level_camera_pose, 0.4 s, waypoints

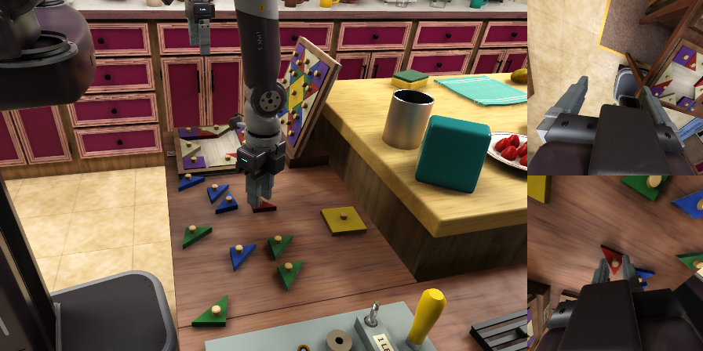R 14 469 627, 0 100 0, -65 0 -76, 26. L -173 305 1134, 1 100 0, 42 0 -91, 94. Base. Camera 502, 3 55 83, 100 -5 0
R504617407500600500435500424026 L457576533501600500542500409094 B500500500

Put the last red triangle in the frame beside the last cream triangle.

R503619407500600500435500424026
